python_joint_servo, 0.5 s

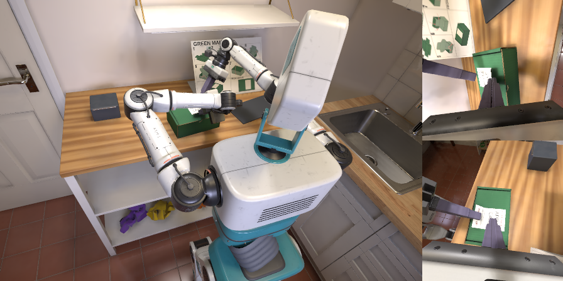R joints 100 -6 -75 20 111 -100 -64, 576 41 130, -18 47 -86, 98 15 -12, 0. L joints 108 20 -95 115 -118 94 13, 514 54 101, 69 11 -71, -70 -11 -70, 0. Torso joints 308. Base. Camera -276 339 767, 65 -29 -71, -32 -94 9
right.servo_j([1.751, -0.102, -1.314, 0.347, 1.942, -1.741, -1.123])
right.gripper.move(0.000)
left.servo_j([1.884, 0.341, -1.663, 2.005, -2.054, 1.643, 0.235])
left.gripper.move(0.000)
torso.move(0.308)
base.move(0.000, 0.000, 0.000)

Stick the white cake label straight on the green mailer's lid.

right.servo_j([1.670, -0.023, -1.309, 0.611, 1.903, -1.601, -1.007])
right.gripper.move(0.001)
left.servo_j([1.884, 0.341, -1.664, 2.004, -2.055, 1.643, 0.236])
